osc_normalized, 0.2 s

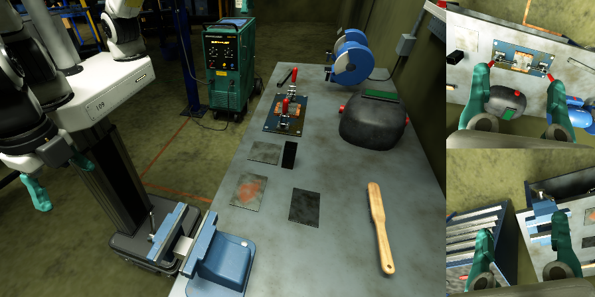R 364 -388 304, 0 0 -100, 0 100 0, 72. L 473 354 433, 0 0 -100, 0 100 0, 72. Camera 709 -524 575, -30 70 -65, 94 34 -6

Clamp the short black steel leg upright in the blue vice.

[-0.001, -0.002, 0.001, 0.000, 0.000, 0.000, -1.00, 0.000, 0.000, 0.000, 0.000, 0.000, 0.000, -1.00]
